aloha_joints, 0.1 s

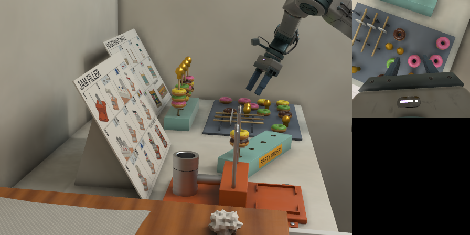R joints -9 56 -75 120 93 76 58, 470 -282 83, 49 10 -87, 20 -98 0, 62. Torso joints 520. Base. Camera 923 1522 485, -9 -96 -27, -100 9 2
[-0.157, 0.977, -1.312, 2.089, 1.625, 1.331, 1.016, 0.56, 0.520, 0.000, 0.000, 0.000]

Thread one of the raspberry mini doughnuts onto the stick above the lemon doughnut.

[-0.116, 1.012, -1.271, 2.082, 1.667, 1.326, 0.981, 0.56, 0.520, 0.000, 0.000, 0.000]
